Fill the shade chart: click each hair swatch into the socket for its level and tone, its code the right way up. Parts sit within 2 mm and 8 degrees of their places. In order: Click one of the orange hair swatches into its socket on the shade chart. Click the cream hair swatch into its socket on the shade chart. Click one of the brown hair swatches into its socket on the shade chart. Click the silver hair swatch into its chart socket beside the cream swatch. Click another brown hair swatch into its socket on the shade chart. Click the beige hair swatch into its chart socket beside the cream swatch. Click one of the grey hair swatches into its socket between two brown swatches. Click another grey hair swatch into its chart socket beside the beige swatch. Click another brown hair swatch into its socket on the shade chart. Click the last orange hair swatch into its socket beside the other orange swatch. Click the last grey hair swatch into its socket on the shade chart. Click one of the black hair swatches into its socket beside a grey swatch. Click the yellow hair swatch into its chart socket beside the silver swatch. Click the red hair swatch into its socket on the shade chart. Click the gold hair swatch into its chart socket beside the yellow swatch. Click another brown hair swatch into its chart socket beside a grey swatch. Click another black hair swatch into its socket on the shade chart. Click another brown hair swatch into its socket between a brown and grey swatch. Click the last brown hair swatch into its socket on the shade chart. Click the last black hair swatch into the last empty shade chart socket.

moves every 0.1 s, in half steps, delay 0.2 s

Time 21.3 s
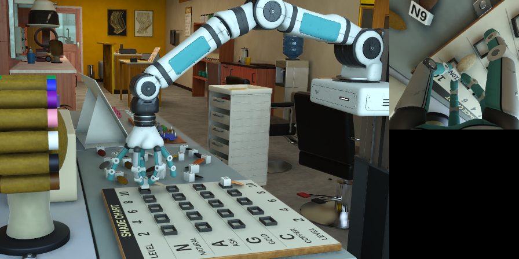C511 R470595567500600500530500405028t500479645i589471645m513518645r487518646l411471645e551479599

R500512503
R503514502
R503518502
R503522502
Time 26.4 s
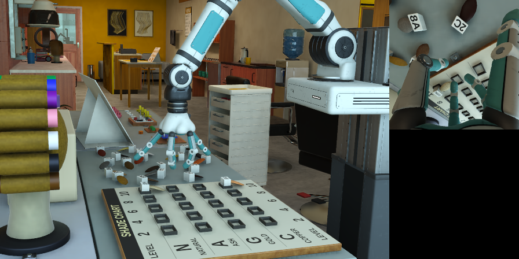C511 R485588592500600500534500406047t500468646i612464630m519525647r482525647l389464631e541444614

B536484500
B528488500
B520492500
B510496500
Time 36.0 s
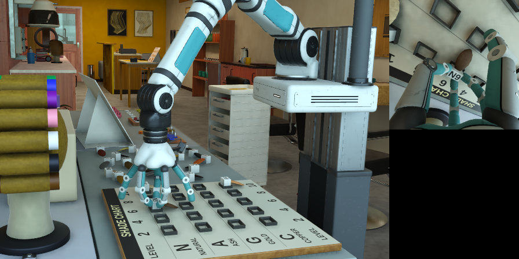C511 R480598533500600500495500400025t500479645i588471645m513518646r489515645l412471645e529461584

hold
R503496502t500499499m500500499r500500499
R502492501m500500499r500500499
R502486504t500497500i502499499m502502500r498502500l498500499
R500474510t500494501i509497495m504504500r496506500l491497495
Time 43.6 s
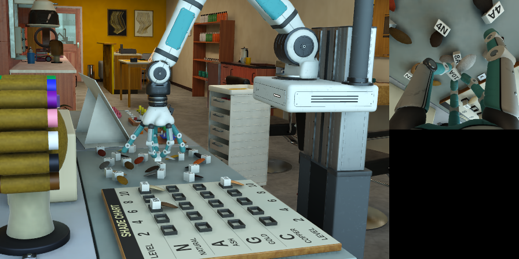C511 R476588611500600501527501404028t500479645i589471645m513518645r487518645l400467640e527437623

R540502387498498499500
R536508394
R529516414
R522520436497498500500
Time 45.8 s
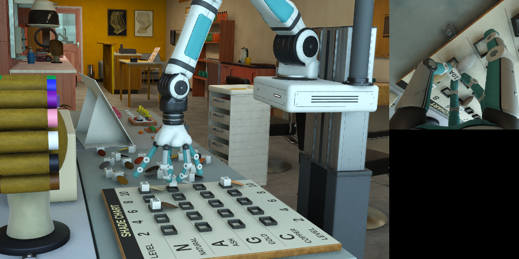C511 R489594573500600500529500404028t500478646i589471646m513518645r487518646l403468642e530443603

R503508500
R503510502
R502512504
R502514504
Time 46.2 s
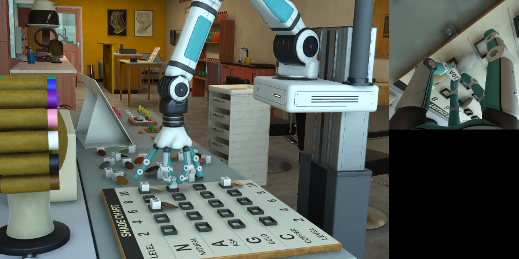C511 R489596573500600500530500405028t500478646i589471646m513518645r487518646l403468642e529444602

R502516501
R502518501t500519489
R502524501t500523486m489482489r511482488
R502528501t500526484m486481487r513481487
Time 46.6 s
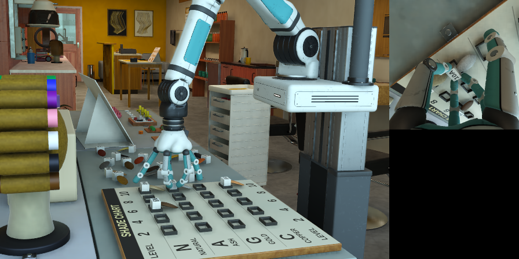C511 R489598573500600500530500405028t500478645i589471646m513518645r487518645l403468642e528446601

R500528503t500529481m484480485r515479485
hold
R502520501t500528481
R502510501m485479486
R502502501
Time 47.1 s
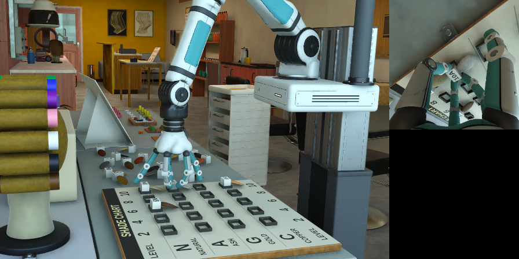C511 R489599573500600500530500405027t500479645i589471646m513518644r488518644l403468642e528446601

R502496501500500500500
R502494501
R502494501
hold
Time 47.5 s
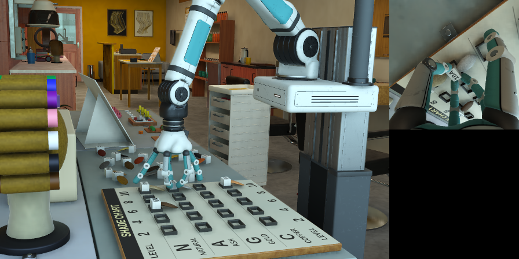C511 R489598573500600500530500405027t500479645i589471646m513518645r488518645l403468642e528446601

hold
Rt500515492m492489493r508489493l499500499
R502496501t500500499m500499500r500499500l499500500
Rt500499500m500501500r500501500
R500496503m500501500r500501500
R500492503t500501499r500501499
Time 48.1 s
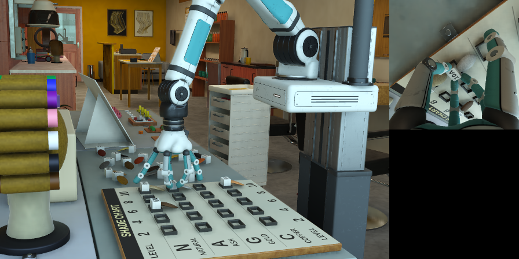C511 R489598573500600500530500405030t500476645i589471646m514519645r487519646l403469642e529445601

R500486503t500500499i502499499m500501499r499501499
R497476508500506500500t500497499m502503499r498503499
R486466515500514500500t500499499m501501499r499501500
R467464530500528500500t500496501i509497495m503503501r497504501l494498496
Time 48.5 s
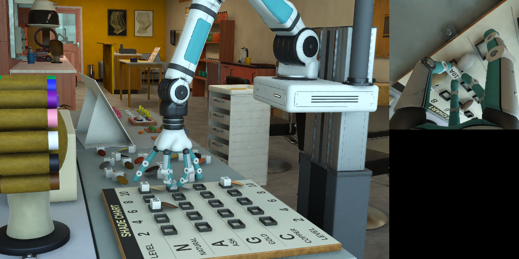C511 R489596573500600500530500405033t500476645i589471645m514520645r487520645l402468641e530444602

R446464547500546500500t500496501i513496492m503503501r497503501l490497492
R427474562500562500500i514495491r497503501l491497493
R414482572500574500500t500497501i513496491m502502501r497502501
R407492578500580500500i510497492
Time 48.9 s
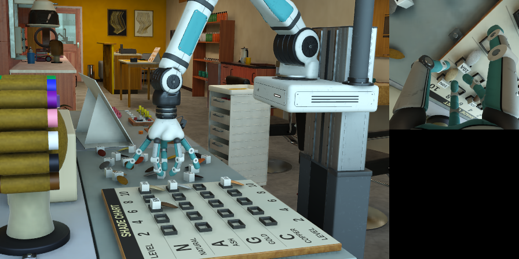C511 R477588582500600500497500400042t500471646i601467638m517524646r484524646l396466637e528441610

R405498581500582500500i507498494l496499497
R407506578502580501500l496499497
R414512572502574501500i504499496m500501500l496499497
R431520560500560500500l496499496
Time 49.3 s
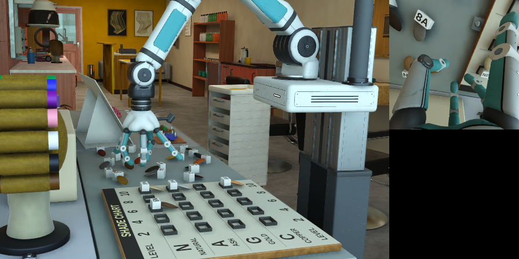C511 R459588596501600500447500415046t500469646i609465633m518525646r482525646l393465635e518447619

R449526546499546502500l496499496
R470526530500528503500i502499498
R485522513502514501500l498499498
R495514504
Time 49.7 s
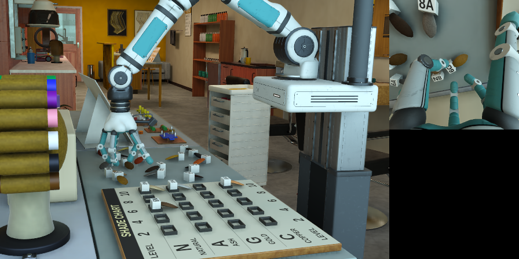C511 R445593608500600500417500445046t500469646i610465632m518525646r482525646l388464630e511455624

R502508501i504499496
hold
hold
hold
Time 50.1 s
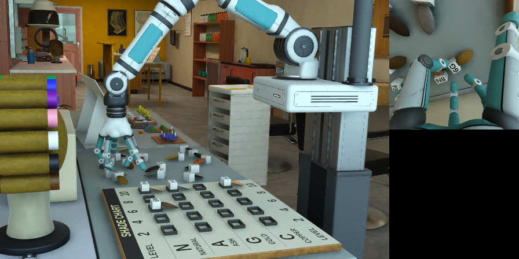C511 R444596609500600500416500446046t500469646i610464632m518525646r482525646l387464629e510457624

R503506502
R503514502t500501500i503499497m500499500r501499500
R503522502t500505500m497496500r503496500
R502524501t500508500m495493500r505494500
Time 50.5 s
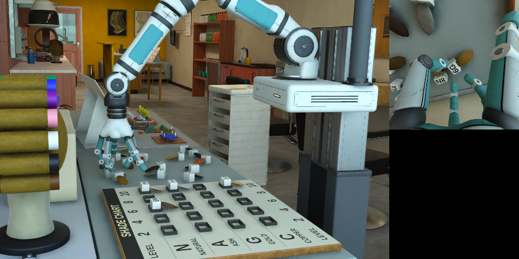C511 R444597609500600500416500446046t500469646i610464632m518525646r482525646l387464629e509458624

R502518501t500505500
R502510501t500507497i501499499m496494497r504494497l502500502
Rt500501500i502499498m500499500r500499500l499500500
R503502502t500505498m497496498r503496498l501500500
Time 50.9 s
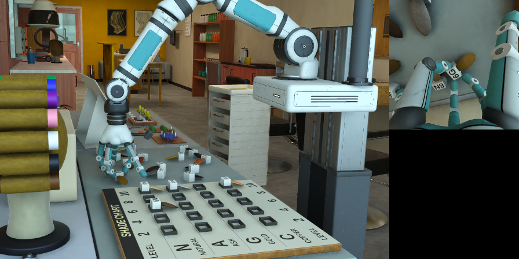C511 R444602608500600500416500446031t500477646i611464631m514519646r486519646l388463630e508460623

Rt500516492i499500501m491487493r509488493l502501502
Rt500527483i496501503m485479486r515479486l505502504
R500494503t500528481i493502506m484478484r516478484l506502505
R502484501i494502505l506502505
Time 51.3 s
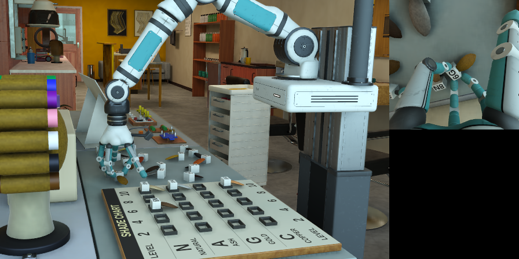C511 R444602609500600500416500446028t500478645i608465633m513518645r487518645l393465635e508460623

R506466499i494502505l504501503
R512454494499496502500i495502504m485478484
R526446480499486502500l502500501
R545448464500478500500
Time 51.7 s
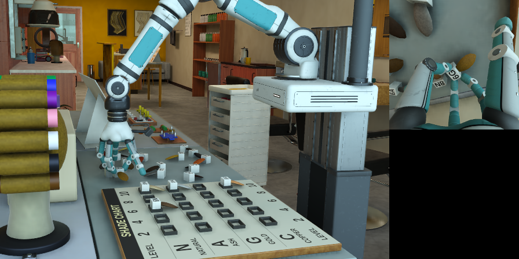C511 R445596608500600500416500445027t500479645i602467638m513518645r488518645l399467639e511456623

R566462445501468498500i498501501l502501502
R583476428500458500500l504501502
R594488421500454500500
R598494419500452500500i497501502
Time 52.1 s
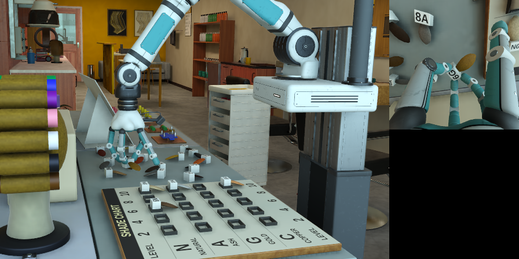C511 R458588596499600500431500427027t500479645i599468640m513518645r488518645l401468641e519446618

R599498417498450499500i495501503l504502502
R600500416498450499500
R599500417500450497500i498501501l505502502
R599498417501452498500
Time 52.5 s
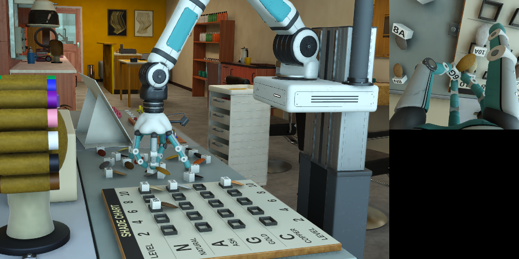C511 R482588576499600500466500406027t500479645i595469643m513518645r488518645l407470643e529441608

R599498417498452499500i499501501l503501502
R599500417498450499500
R595502419498452499500
R589508424498456499500i500500499
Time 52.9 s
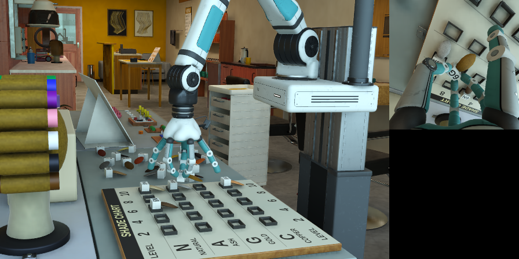C511 R500588560500600501498501400027t500479645i594470643m513518645r488518645l410471645e540439598

R574514441498464499500
R555520454498472499500
R534520473498484499500i497501501r514478484l500500499
R517516488498492499500i495501502
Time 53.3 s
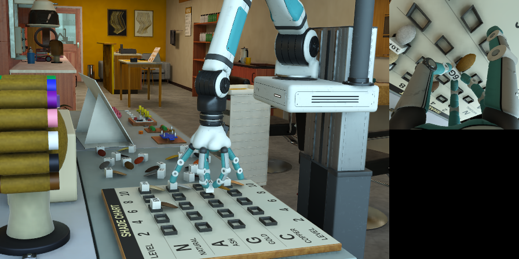C511 R516591546500600500525501403027t500479645i594470643m513518645r488518645l410471645e547441589

R506510499
R502506501
hold
hold
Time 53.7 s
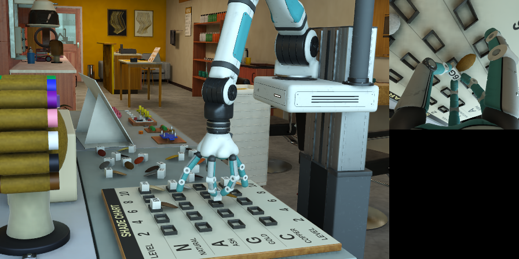C511 R518594544500600500529500404027t500479645i589471645m513518645r487518645l411471645e547443586

hold
R502500504
R502504501
R502508501
R502510501
R502512504
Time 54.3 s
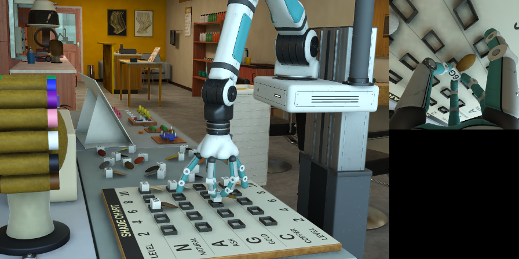C511 R518595544500600500529500404027t500479645i589471645m513518645r487518645l411471645e546444586

R502514504
R500514503
R502516501
R502524501
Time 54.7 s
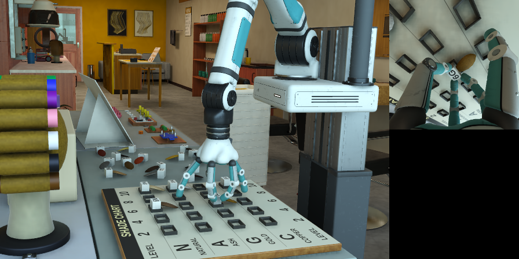C511 R518598544500600500529500404027t500479645i589471645m513518645r487518645l411471645e545445585

R500528503
R502530504
hold
R500520503
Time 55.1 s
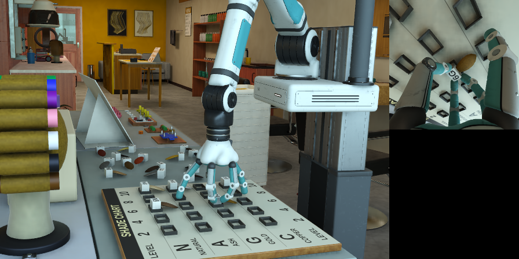C511 R518598544500600500528500404027t500479644i589471645m512518644r488517644l411471645e545446584

R500510503
R500502503
R500496503
R500494503
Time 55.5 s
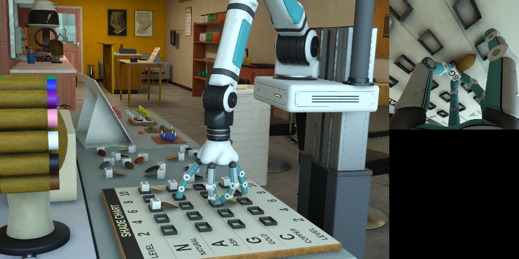C511 R518598544500600500529500404027t500478644i589471645m512518645r488517644l411471645e546446584

R500494503
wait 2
R500496503t500515492m492489493r508489493
R500498503t500499500m500499500r500499500
R500496503m500501500r499500500
Rr499500500
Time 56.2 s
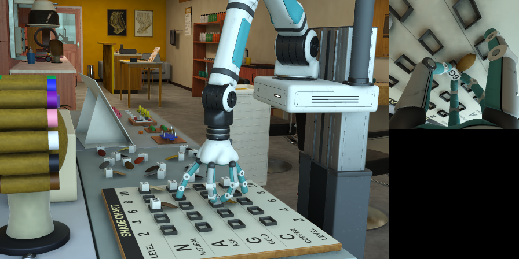C511 R518598544500600500528500404029t500477645i589471645m513518645r487518645l411471645e546445585

R502492504t500500499m500500499r500500499
R500486503t500499499i502500499m500501499r499501499l498500499
R495476509t500497500m501502499r498502499
R487468517500502500500t500498500m501501500r499501500
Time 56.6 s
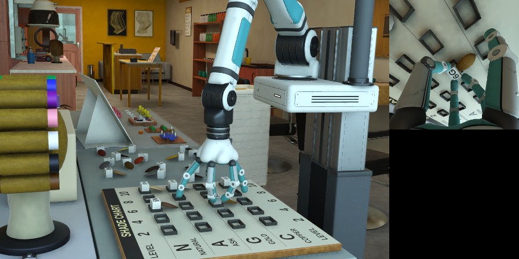C511 R518596544500600500529500404032t500476644i589471645m514520645r486520645l410471644e546445585

R470464532500506500500t500495501i510497495m504504501r497504501l491497495
R449466546500510500500t500495501i515495491m504504501r497504501l485495491
R430474565502512501500t500496501m503504501r497504501
R417484578502514501500t500497501i511496492m502503501r498503501l487495491
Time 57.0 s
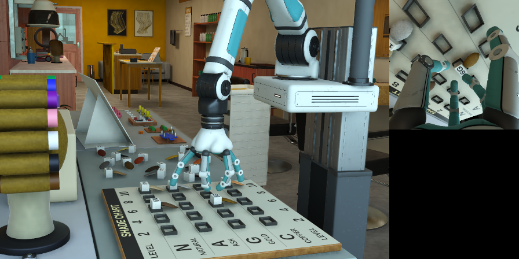C511 R511590550500600500525500403041t500471645i598468640m517523646r484523645l402469640e544440592

R411492586500514500500i509497493r498502501
R408496586500514500500t500499501i507497494l494498495
R408498586502516501500
R408498586500516503500
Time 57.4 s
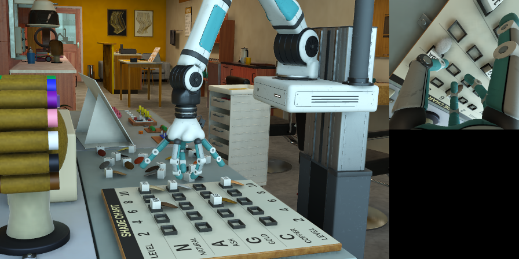C511 R492588567501600500515500401048t500468646i611464631m519526647r481526646l389464631e535439602

R410498587500516503500i501500499l498499498
R410498587500516500500
R408498586500514500500
R408498586502514501500
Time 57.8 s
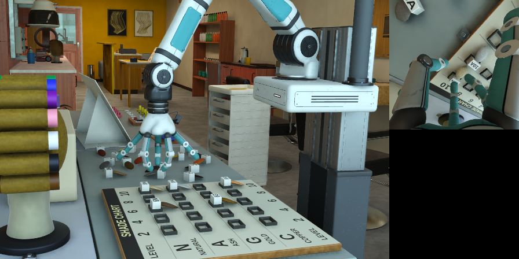C511 R473588585500600500503500400048t500468647i612463629m519526647r481526646l388464630e526442612

R408498586502516501500
R410500584502516501500
R411504583500516503500
R417510578500514503500
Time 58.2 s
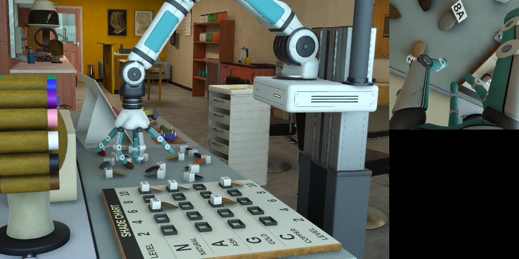C511 R452588603501600500491500400048t500468647i612463629m519526647r481526646l387463629e517448622

R433520564500512500500
R451526548500508500500
R472528529
R488522516500502503500
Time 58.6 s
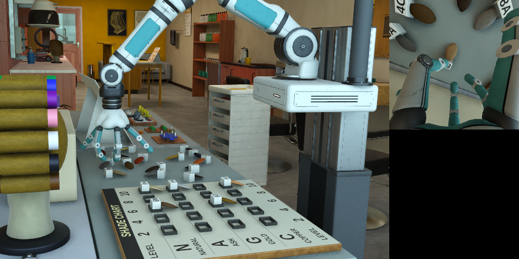C511 R437592617501600500483500401048t500468647i612463629m519526647r481526646l387463629e509457629

R498514506
R499506502
hold
hold
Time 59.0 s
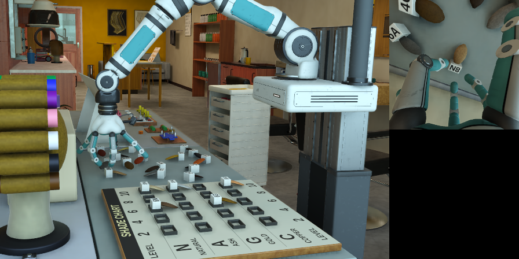C511 R435596619500600500482500402048t500468647i612463629m519526647r481526646l387463629e507460629

hold
R504506501
R504514501t500502500m499499500r501499500
R503522502t500505500m497496500r503496500
R500524503t500508500m495493500r505493500
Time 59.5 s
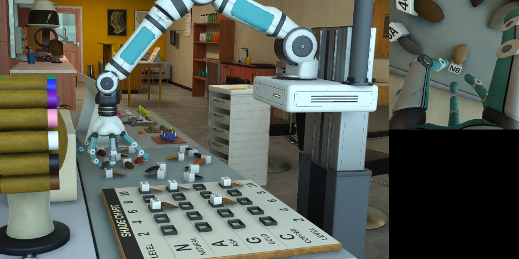C511 R436598618500600500482500402047t500469647i612463629m518526647r481525646l387463629e506461629

R502520501t500505500m494492500r506492500
R502512501t500505500m497496500r503496500
hold
Rt500512494i498501502m494492495r506492495l502501502
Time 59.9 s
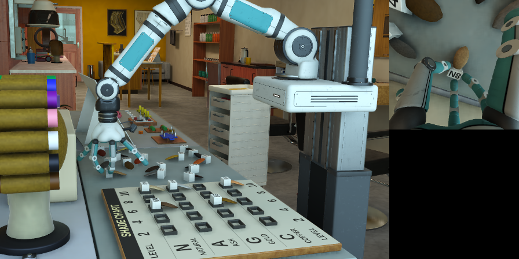C511 R435602618500600500482500402031t500476647i612463629m514519647r486519647l387463629e505464629

Rt500522487i495502505m488483489r512484489l504502504
Rt500525484i494502505m486479485r513482487l507502506
R502492501t500520488i494502505m488480487r510487491l507502506
R502482501t500514492i494502505m491484491r507492495l507502505
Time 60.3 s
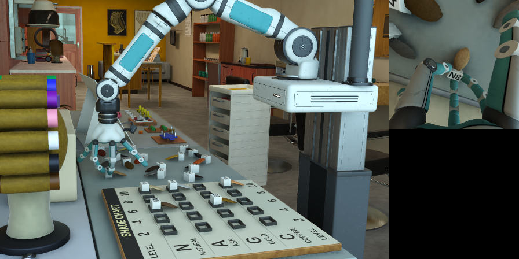C511 R435602619500600500482500402024t500480645i609465633m512519646r489514644l391465632e505465629

R504466498i494502505r507493495l506502505
R509454492t500515492i494502504l506502504
R518448473i494502504l506502504
R528448454i495502503l504501503
